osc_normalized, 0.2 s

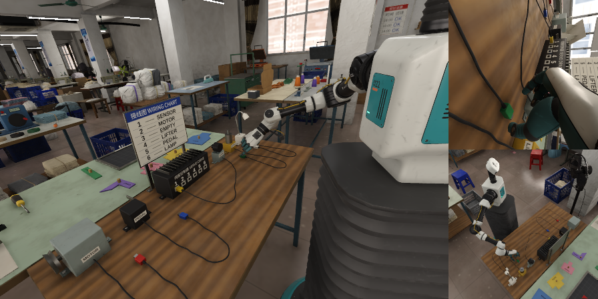R 428 -510 45, 57 -25 -78, 41 91 0, 36, tips 15 11 124, 15 82 125, 6 43 74, -9 40 66, -22 39 59. Base. Camera 331 511 563, 19 -88 -43, -98 -17 -9

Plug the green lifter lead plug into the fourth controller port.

[0.022, -0.016, -0.042, 0.002, -0.002, -0.041, 0.57, -0.001, 0.068, 0.003, 0.000, -0.074, 0.000, 0.000, 0.000, 0.000, 0.000, 0.000, 0.000, 0.000, 0.000, 0.000, 0.000, 0.000, 0.000]
